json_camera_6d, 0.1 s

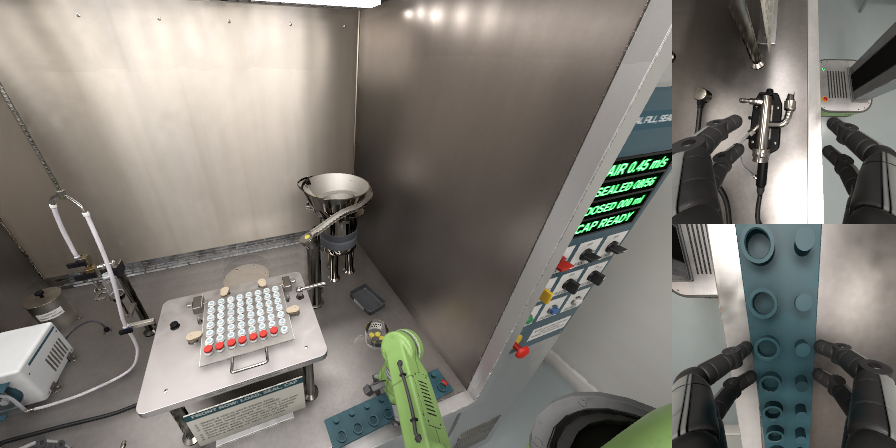R 154 503 749, 0 86 52, -37 -48 80, 67, tips 19 -42 146, 18 41 145, -18 41 145, -18 -41 144. L -539 493 490, 47 65 60, 35 48 -80, 94, tips 19 55 146, 18 -55 147, -18 -55 146, -18 55 146. Base. Head -21 31. Camera 831, 0 -86 -52
{"right": {"position": [0.154, 0.503, 0.749], "rotation": [-0.930, 0.192, -0.314, -0.368, -0.479, 0.797], "gripper": 0.067, "thumb": [0.019, -0.042, 0.146], "index": [0.018, 0.041, 0.145], "middle": [-0.018, 0.041, 0.145], "ring": [-0.018, -0.041, 0.144]}, "left": {"position": [-0.539, 0.493, 0.490], "rotation": [0.810, -0.586, 0.005, 0.352, 0.480, -0.803], "gripper": 0.094, "thumb": [0.019, 0.055, 0.146], "index": [0.018, -0.055, 0.147], "middle": [-0.018, -0.055, 0.146], "ring": [-0.018, 0.055, 0.146]}, "base": [0.000, 0.000, 0.000], "head": [-0.367, 0.540]}

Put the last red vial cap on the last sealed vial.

{"right": {"position": [0.146, 0.505, 0.747], "rotation": [-0.930, 0.190, -0.315, -0.368, -0.480, 0.797], "gripper": 0.052, "thumb": [0.019, -0.033, 0.145], "index": [0.018, 0.029, 0.144], "middle": [-0.018, 0.028, 0.143], "ring": [-0.018, -0.028, 0.142]}, "left": {"position": [-0.539, 0.493, 0.491], "rotation": [0.810, -0.587, 0.005, 0.352, 0.480, -0.803], "gripper": 0.094, "thumb": [0.019, 0.055, 0.146], "index": [0.018, -0.055, 0.147], "middle": [-0.018, -0.056, 0.147], "ring": [-0.018, 0.055, 0.146]}, "base": [0.000, 0.000, 0.000], "head": [-0.365, 0.541]}
